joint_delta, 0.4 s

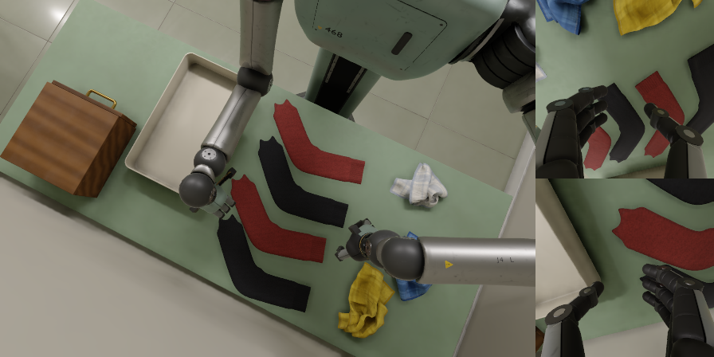R joints 13 -3 -5 101 -5 -114 -65, 522 -175 895, 0 0 -100, 26 97 0, 56, tips 0 -40 145, 23 34 147, 0 34 147, -23 34 147. L joints 96 46 -114 115 -70 -5 -48, 453 229 944, 0 -1 -100, 90 -43 0, 53, tips 0 38 145, 23 -33 146, 0 -33 146, -23 -33 146. Torso joints 825. Base. Camera 508 -5 1783, -12 -6 -99, -46 89 0

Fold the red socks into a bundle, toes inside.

R487504479508516504548491t500504500i500501500m500501500r500501500 L473482517473497487661499t500498500i500499500m500499500r500499500 B500500500
